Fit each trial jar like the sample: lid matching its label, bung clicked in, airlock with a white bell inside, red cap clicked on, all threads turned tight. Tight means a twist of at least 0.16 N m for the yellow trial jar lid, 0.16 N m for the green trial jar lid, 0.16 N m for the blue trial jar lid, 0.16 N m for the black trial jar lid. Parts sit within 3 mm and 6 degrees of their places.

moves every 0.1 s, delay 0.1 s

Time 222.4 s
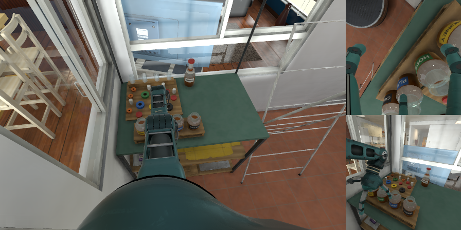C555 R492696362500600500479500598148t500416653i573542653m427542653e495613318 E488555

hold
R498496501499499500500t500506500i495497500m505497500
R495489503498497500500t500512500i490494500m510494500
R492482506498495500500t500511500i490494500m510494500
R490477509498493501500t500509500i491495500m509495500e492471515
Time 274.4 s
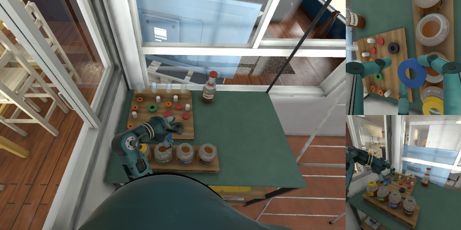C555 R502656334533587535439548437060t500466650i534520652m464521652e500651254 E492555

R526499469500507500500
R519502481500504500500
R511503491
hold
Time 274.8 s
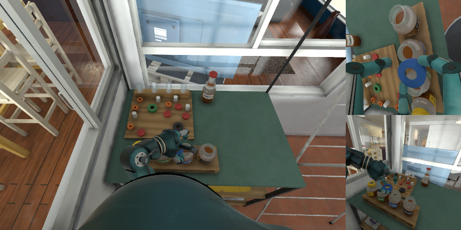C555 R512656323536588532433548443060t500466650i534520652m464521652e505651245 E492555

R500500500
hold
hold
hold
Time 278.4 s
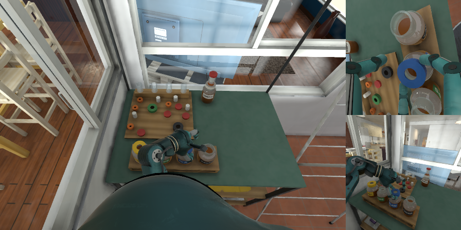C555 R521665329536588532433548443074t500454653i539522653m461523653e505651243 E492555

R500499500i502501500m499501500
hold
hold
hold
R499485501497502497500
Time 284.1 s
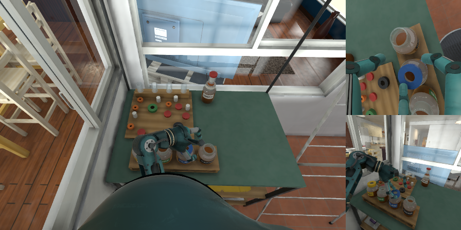C555 R525661327548586516434548443078t500453653i541524652m459524652e502651253 E492555

R515507502
R515507500
R511508500m494504502
R507508501m497502503
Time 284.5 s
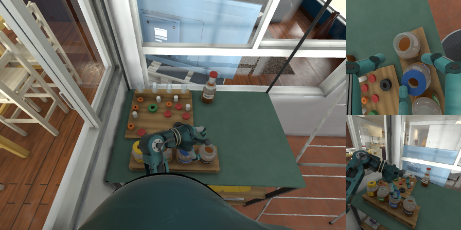C555 R529660328547586517433548443082t500453653i541524652m453527652e503651252 E492555

R506503501501499498500m499501503
R504498501505497500500m501500503
R489501504509495502500m503499502
R473506506511493504500m505497500
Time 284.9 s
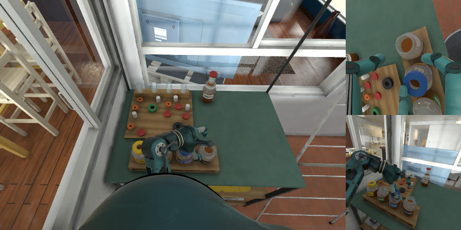C555 R527660327544586526435550443082t500453653i541524652m453527655e503651246 E492555

R477509504508495503500m506496498
R491511501m505497498
R499511501
R501510501
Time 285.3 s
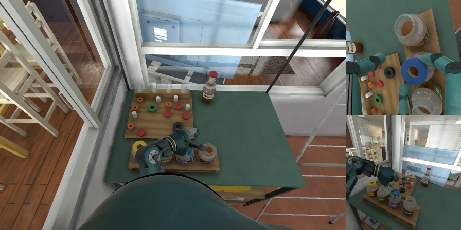C555 R521664329540585534436553444078t500453653i541524652m459524653e505651242 E492555

R501506500
hold
hold
R500500500
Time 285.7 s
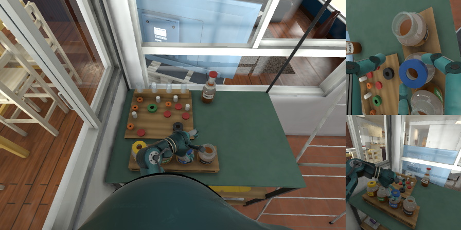C555 R521666329540585534436553444077t500453653i541524652m459524653e505651241 E492555

Rt500503500i498499500m503498500
Rt500508500i493496500m507496500
R500501500501500500500t500512500i490494500m511494500
R500501500t500511500i490494500m510494500
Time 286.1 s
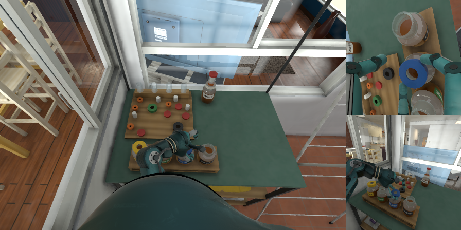C555 R521666329540585534436553444065t500461653i537521653m464521653e505650241 E492555

Rt500501499i497498499m503498499
Rt500502498i491495497m510494496
R500501501500502500500t500507496i483490494m517490493
R500500500500508500500t500512496i479488493m521488492
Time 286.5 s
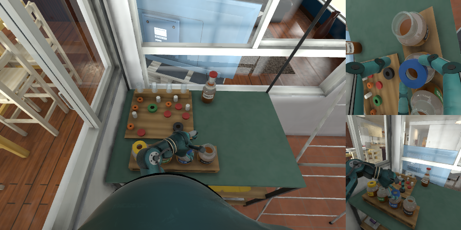C555 R521666329541585534435553445060t500467651i535520652m465520652e505651241 E492555

R501499499500515500500
R501499499500519500500m521488493
R501499500500520500500t500501500
R502499500500520500500
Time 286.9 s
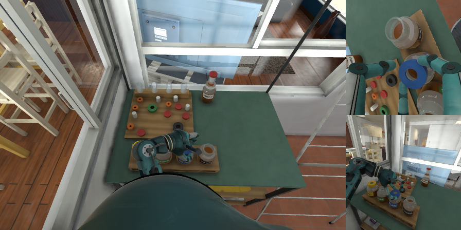C555 R522666328548585523424553463053t500476648i534520652m465520652e502651251 E492555

R502499499500520500500
R502499499500520500500
R501499500500518500500
R500499500500511500500
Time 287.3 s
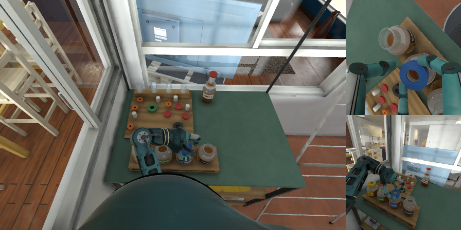C555 R523666327553585509417553485053t500475648i533519652m465520652e498650261 E492555

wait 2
R500499501
hold
Rt500499501i483490494m520489494
R500499501500502500500t500491502i492495497m511494497
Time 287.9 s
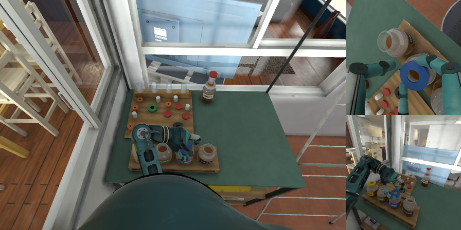C555 R523666327553585508416553487053t500475648i533519652m465520652e498650262 E492555

R500498501t500480504i504502500m498501500
Rt500476503i510506500m492505500
Ri511506500m491505500
Ri509505500
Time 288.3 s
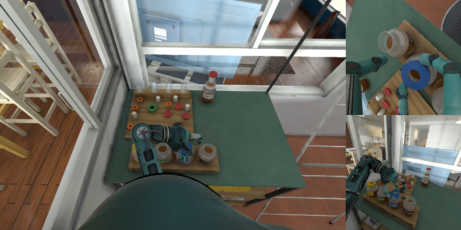C555 R523666328553585508416553488079t500452652i541524652m459524652e498649263 E492555

Ri503502500m497502500
hold
hold
R500489500
R499478502
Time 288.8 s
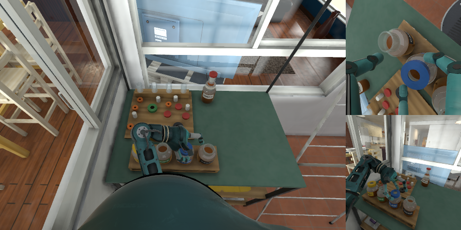C555 R523665327553585507416553489085t500449652i545526652m456525652e498649264 E492555

R495477512
R491482523500500501500
R487492534
R485501542499499501500
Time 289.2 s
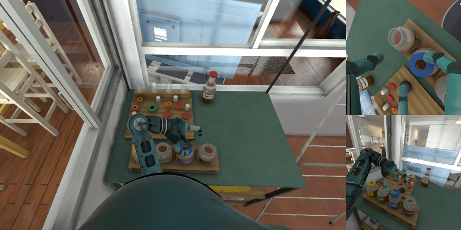C555 R520656335552585507416553489085t500449652i544526652m456525652e494646275 E492555

R484507544499499502500
R485510543
R486514543501499502500
R487518542
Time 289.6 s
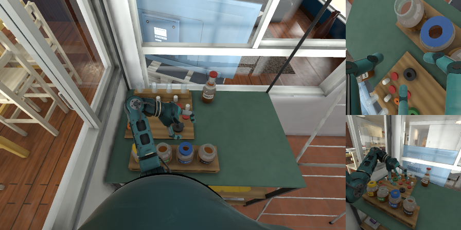C555 R513660354551586506415551487085t500449652i544526652m456525652e489638290 E492555

R490523540501499502500
R494526536
R500524525
R504519513
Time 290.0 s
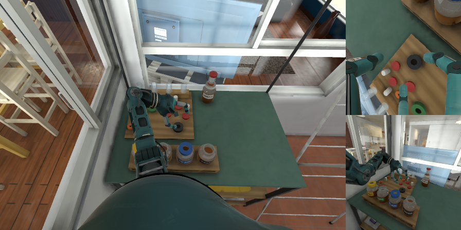C555 R510670370549587507414550487085t500449652i544526652m456525652e486630302 E492555

R503511504
R501504500500499501500
hold
R500500500
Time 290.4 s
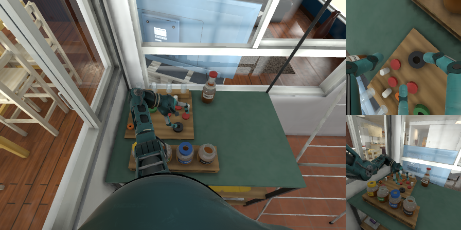C555 R511674372548587507414549486085t500449652i544526652m456525652e487629303 E492555

hold
R500505500e500504500
R500513500e500512500
R500520500e500518501
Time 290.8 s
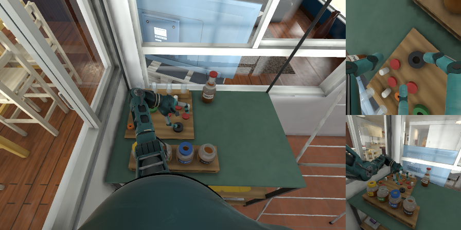C555 R511674372548587507414549486085t500449652i544526652m456525652e487630302 E492555

R500524500e500520501
R500523501e500519501
R500520500e500520500
R500515500e500520500
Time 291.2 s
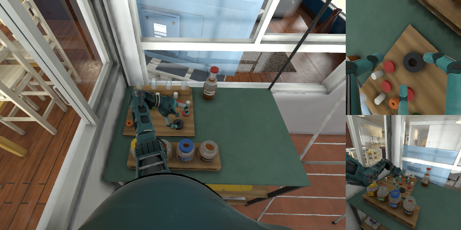C555 R511676372548587507414549486085t500449652i544526652m456525652e487630303 E492555

R500508499e500515500
R500501500
hold
hold
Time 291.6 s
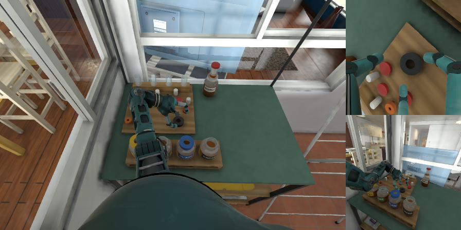C555 R511674372548587507414549486085t500449652i544526652m456525652e487629302 E492555

hold
R505511501500501501500t500502500i499499500m502499500
R510521502t500501500
R511521501t500506500i493496499m507496500
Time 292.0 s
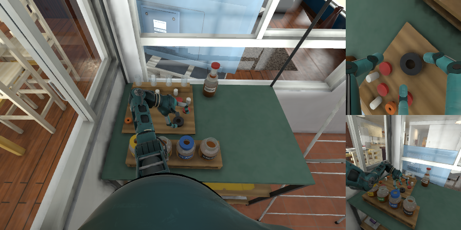C555 R512677373548588507413548487084t500450652i544525652m457525652e488629304 E492555

R509517501t500502500i498499500m502499500
R505510501t500503500i496498500m504498500
Rt500500501i500500501m499500500
hold
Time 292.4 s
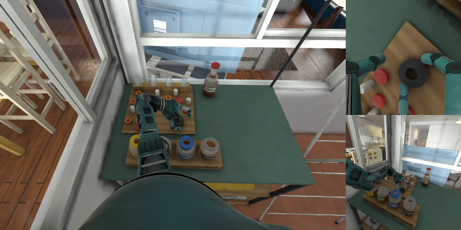C555 R515683373548588507413548487076t500454652i540523652m461523652e489628304 E492555

hold
Rt500503500i497498500m502499501
R501501500t500509499i492496499m507496500
Rt500503499i497498499m502499500
Rt500506499i493496499m507496499
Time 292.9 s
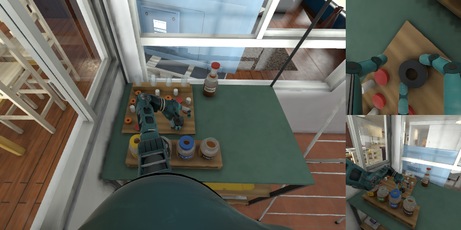C555 R515683373548588507413548487067t500459652i536521652m463521653e489628304 E492555

Rt500507498i490494497m511494497
Rt500508498i488493497m512493497
hold
R500499500t500502500i490494498
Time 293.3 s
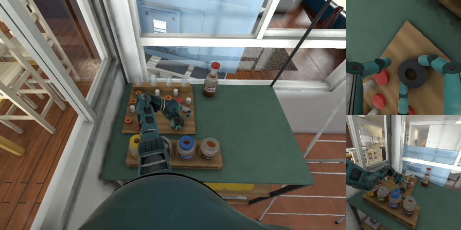C555 R515683373548588507413548487060t500466650i535520652m465520652e489628304 E492555

R500495500
R500489499
R502478498
R505468495
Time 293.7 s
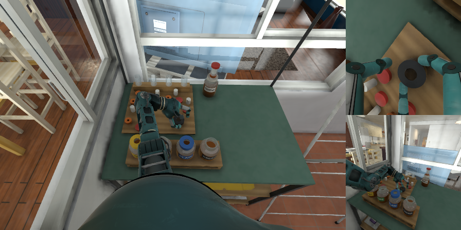C555 R516678373548588507413548487060t500467651i535520652m465520652e489630303 E492555

R509460489
R513455483
R516457475
R518461469500500499500
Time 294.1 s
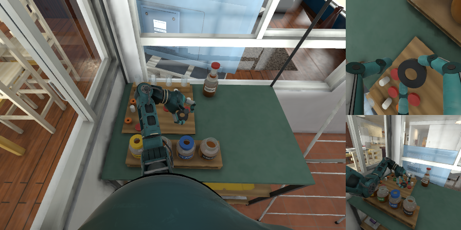C555 R521659366547588507413548487060t500467651i535520652m465520652e492635297 E492555

R518466464
R517471459
R516475456
R515479454
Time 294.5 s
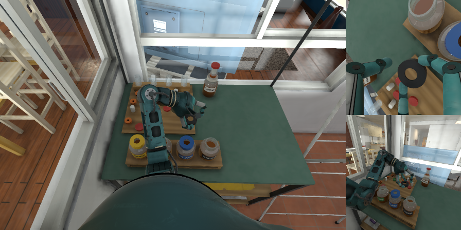C555 R528646348547588508413548487060t500467651i535520652m465520652e496641287 E492555

R515484452
R514489452
R512495462
R509500475
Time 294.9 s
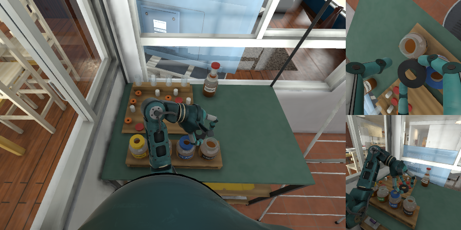C555 R534641329548588508413548487060t500467651i535520652m465520652e499646276 E492555

R505501488
R502501497
hold
hold
